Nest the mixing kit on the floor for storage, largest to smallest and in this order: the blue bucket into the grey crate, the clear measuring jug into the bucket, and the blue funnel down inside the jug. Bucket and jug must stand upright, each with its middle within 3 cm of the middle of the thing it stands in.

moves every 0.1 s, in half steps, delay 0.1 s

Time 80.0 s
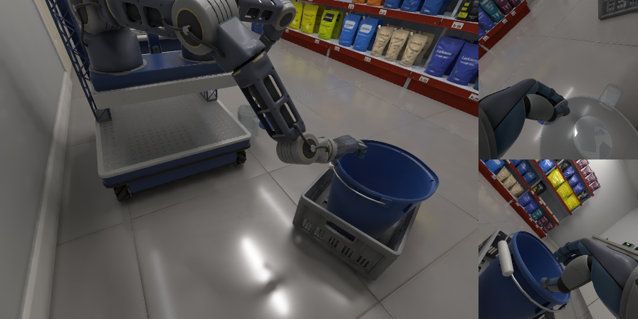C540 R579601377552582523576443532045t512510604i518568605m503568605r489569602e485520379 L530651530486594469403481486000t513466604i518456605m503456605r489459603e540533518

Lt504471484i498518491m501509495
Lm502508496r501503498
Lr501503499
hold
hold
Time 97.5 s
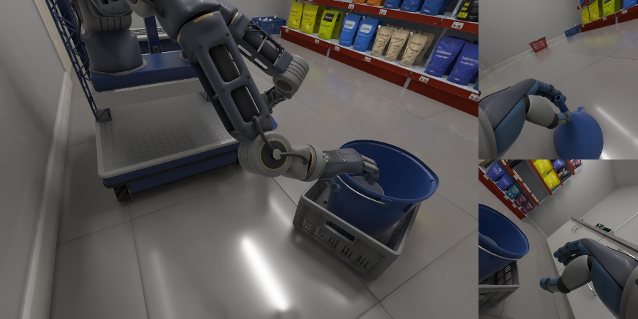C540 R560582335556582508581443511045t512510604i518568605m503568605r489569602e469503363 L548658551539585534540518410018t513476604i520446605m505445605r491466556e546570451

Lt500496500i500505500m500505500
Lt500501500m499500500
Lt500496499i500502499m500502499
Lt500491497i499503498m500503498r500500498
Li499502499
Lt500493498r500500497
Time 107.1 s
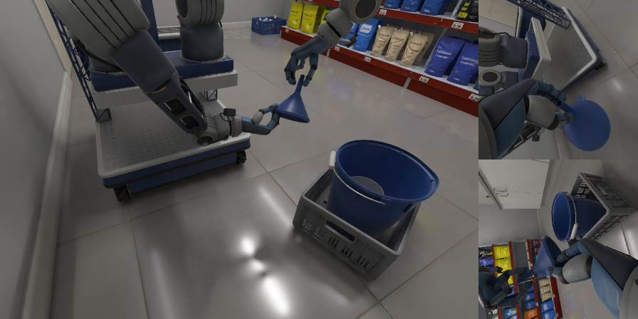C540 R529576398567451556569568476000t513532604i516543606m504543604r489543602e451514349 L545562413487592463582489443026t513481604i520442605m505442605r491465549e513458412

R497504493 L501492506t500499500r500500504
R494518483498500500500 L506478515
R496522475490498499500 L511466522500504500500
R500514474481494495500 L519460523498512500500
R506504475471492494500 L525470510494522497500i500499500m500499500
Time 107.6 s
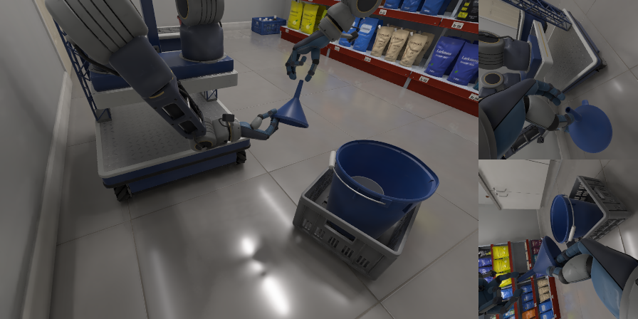C540 R528579395566453558570567475000t513532604i516543606m504543604r489543602e450515349 L546558416486592463581489442028t513481604i520441605m505441605r491466555e512456414

R510498477465492493500e515472510 L524490489492530497500
R511494479464492495500 L522504473490534497500t500501500i500499500
R511492479464490495500t501520491r501497499 L523508469490534497500
R511492479463490492500 L523510469491534495500i500499500m500499500
R511492479463490492500 L521510467491536495500t500501500
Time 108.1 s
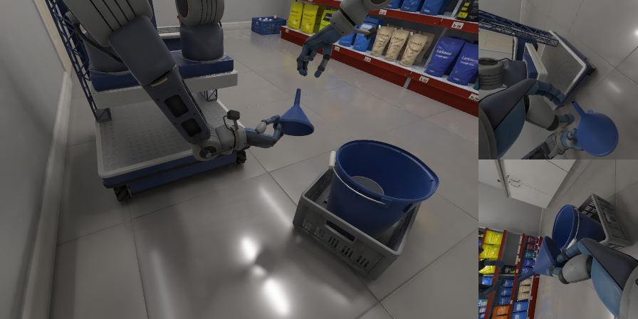C540 R530580389559470575576553462000t513532604i516543606m504543604r489543602e453509351 L553555413479590461563482424030t513482604i520440605m505440605r491466555e513457414

R511490479462490494500 L521508467490536497500t500501500i500499500
R511490479462490494500 L521508467490534497500
R511492479462492494500t500520491m499498499r500498499 L523508467490534497500t500501500i500499500m500499500
R511492479464492495500 L521508467492536497500
R511492481464490495500 L521508467492536497500t500501500i500499500m500499500
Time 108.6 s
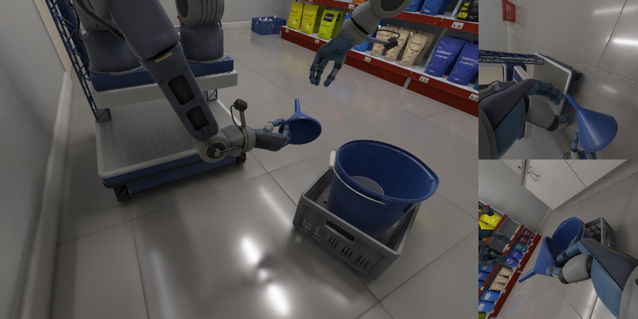C540 R533579383550496586582534454000t513532604i516543606m504543604r490542602e455501354 L558558404469587463534473410032t513483604i520438605m505439605r491466555e515461410

R511490481462490494500m500499500 L519508466490534497500t500501500
R509490481462490496500 L521510467490534497500t500501500i500499500m500499500
R509490481462492496500 L521508465490534497500t500501500
R511492481462490494500 L520508465490534497500t500501500i500499500m500499500
R511492481464490495500 L519508466490534497500t500501500
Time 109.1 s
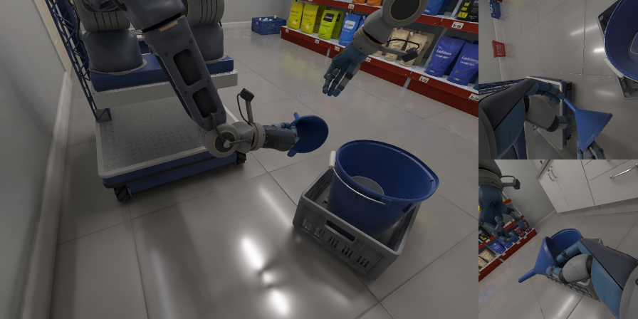C540 R536578378543525587587514453000t513532604i516543606m503543605r489542602e457493358 L564561394459585468502466406034t512484604i520437605m505437605r491466555e517466407

R509492481464492497500 L519508466490536497500t500501500i500499500m500499500
R511490483462492496500 L520508465490536497500t500501500
R511492483462490496500 L518508464490534497500t500501500m500499500
R509492483462490496500 L520508465490534497500t500501500
R509490483464490499500 L518508464490534497500t500501500i500499500m500499500
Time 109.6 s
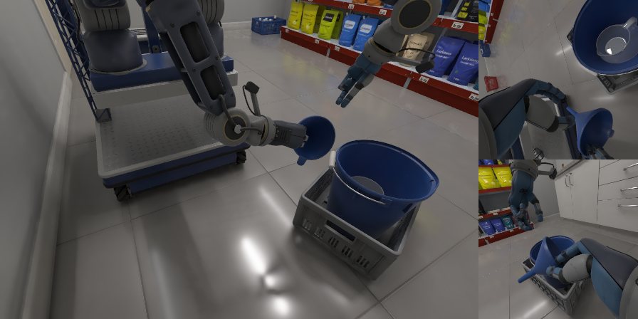C540 R539578373537553577591495460000t513532604i516543606m503543605r489543602e459487362 L569563385452584475471458414037t512485604i520436605m505436605r491466555e518470404

R509490483464490499500 L518508464490534499500t500501500
R509492483462490496500 L515508466490534499500t500501500
R509492483462492496500 L515506470490528497500
R508492485464492499500 L512504474492522497500
R508494487468492499500 L509502483496516499500
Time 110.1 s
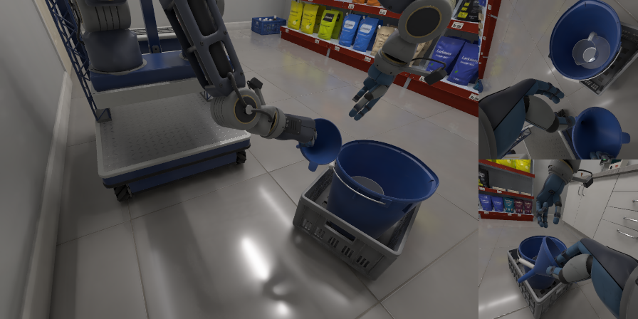C540 R541577367532576557594481472000t513532604i516543606m503543605r489543602e461481367 L573566375447583484446452431039t512486604i520435605m505435605r491466555e521474403

R506496489474494498500 L503500490498510500500
R503496492482496499500 L501500496498504500500
R501496496490496500500
R500496498496498499500
hold
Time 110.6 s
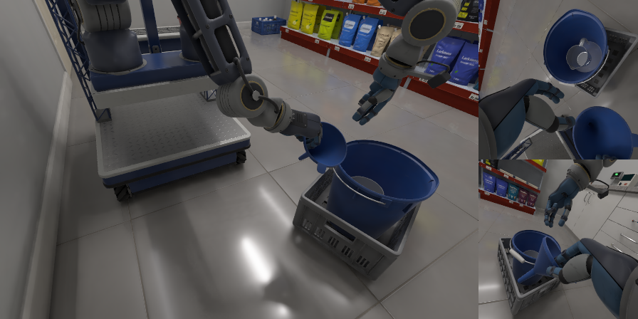C540 R542576364530586542595476482000t513532604i516543606m503543605r489543602e462478370 L575567373446583486440451437039t512486604i520435605m505435605r491466555e522475402

hold
L493506495502502502500
R500498502 L488516488506502503500t501499500i500501500
Rt499520491i500485493 L482528483507502505500m500501500
L476536482509502507500t500497500i500503500m500504500
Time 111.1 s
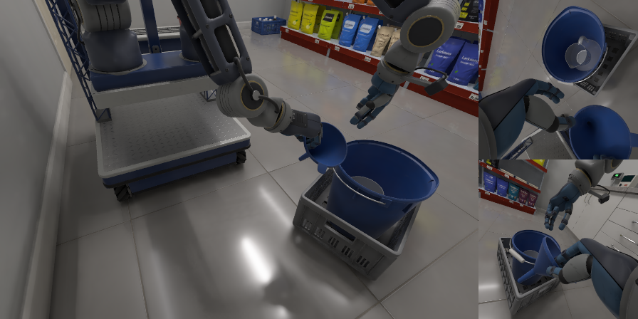C540 R542576364530586541595476482000t513532604i516543606m503543605r489543602e462478370 L573569371445583489440451436038t513486604i520436605m505435605r491466555e522477401

L474538484t500494500i499503500m500503500
Ri499487495m500499500 L475536490504502503500t500496500i500504500m500504500
L478528497t500493499i500504499m500504499
L484520500500500500500t500501500i500501500m501500500
Ri498489495 L492508499t500493499i499503500m500503500r500500499
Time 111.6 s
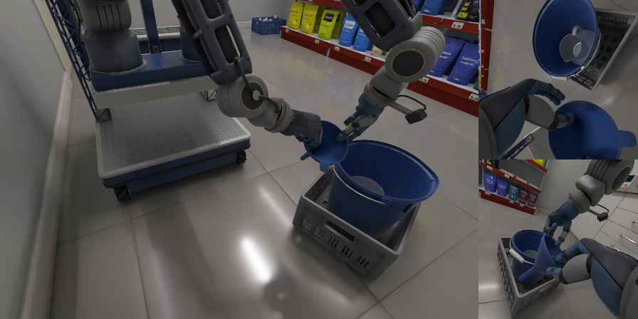C540 R542576364530586541595476482000t513531604i518542605m503543605r489543602e462478370 L567579368442581493441452435026t513479604i520441605m505441605r491466555e521484396

Lt500502501i500500501m500500501r500500501
hold
Ri500488495 Lt500497500i500505500m500505500
Lt500495500i500506500
Ri500485494 Lt500495500i500506500m500506500
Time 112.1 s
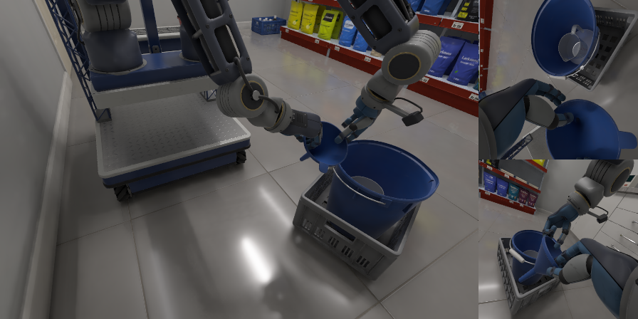C540 R542576364530586541595476482000t512531604i515542605m503544605r489543602e462478370 L566580368442581493441452435022t513478605i520444606m505444605r491466556e521484396

Lt500496500i500506500m500505500
Ri500488494 Lt500496500i500506500m500505500
Rt501523490i498493497m501500500 Lt500495500i500506500m500505500
Lt500495500i500507500m500505500
Lt500495500i500506500m500505500
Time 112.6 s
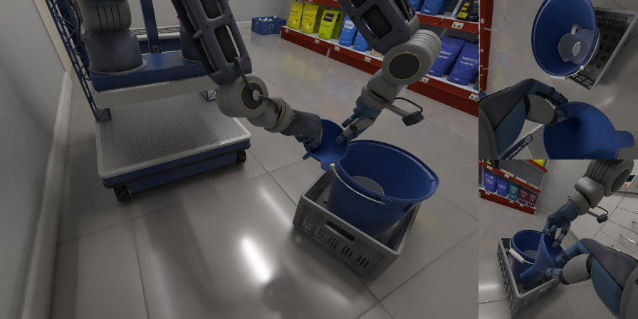C540 R542576364530586541595476482000t512530604i518541605m503543605r489544602e462478370 L566580368442581493441452435006t513471605i520453606m505452606r491466556e521484396

Ri499491496m500496497 Lt500495500i500505499m500506500
Lt500495498i499505498m500503498r500500499
Lt501485493i498508496m499507495r500500498
Ri500490496m500498499 Lt503476488i496512495m499511493r500500497
Rt502524490i500488495 Lt503474487i496512494m499512493
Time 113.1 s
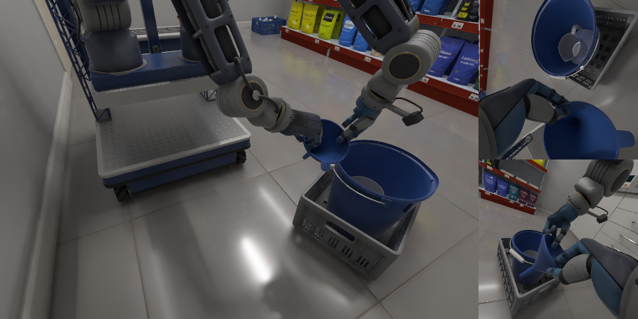C540 R542576364530586541595475482000t512531604i517542605m503543604r489544602e462478370 L566580368442581493441452435000t513468604i520458605m505455605r491466554e521484396

Rt502526487i499487494m500496498r501496498 Li497514494m499513493r500500498
Rt502524489i499490495m500497498 Lt504478490i499512494m498511494r500500498
Rt502522490i499490496m501498499 Lt503481492i497509496m499509495r500500498
Rm501498499r500497498 Lt503480491r500500498
Rt501518493i500491496 Li495509496r500500498
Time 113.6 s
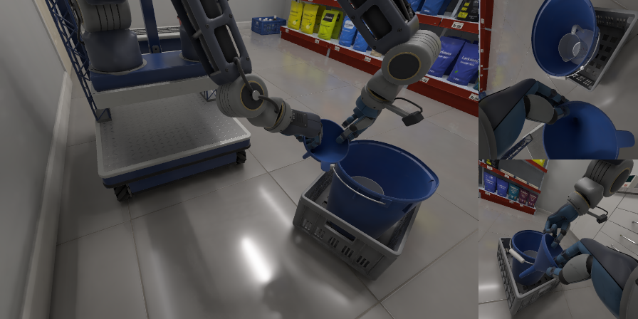C540 R542576364530586541595475482000t512531604i516542605m504543604r490544602e462478370 L566580368442581493441452435000t513467604i522459605m504455605r491466551e521484396

Rt500506498i501497498m500499499r500499500
Rt500499500i501502500m500501500r500501500 Li496511495r500499498
Rt500497500i500503500m499503500r500503500
Rt500495500i500505500m499505500r500504500 Lt503478490m498510495r500499498
Rt500487500i500516500m499514501r500514500
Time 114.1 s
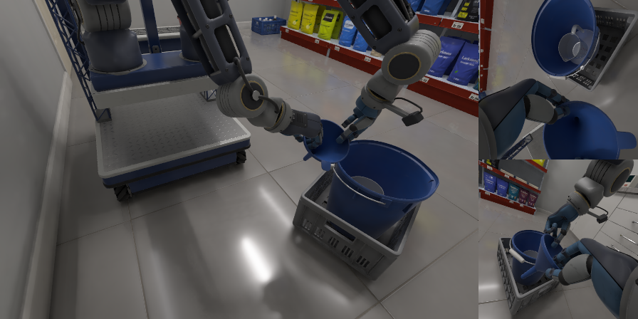C540 R542576364530586541595475482004t512528604i517545605m503545604r489546602e462478370 L566580368442581493441452435000t513467604i523459605m506455605r491465548e521484396

Rt500490500i500514500m500512501r501510500
Rt500495500i500510500m500509501r500508500 Lt503477489i494511495m501510494r500499499
Rr500504500
hold
R498496500r500502500 L500500502i498516493m501508496
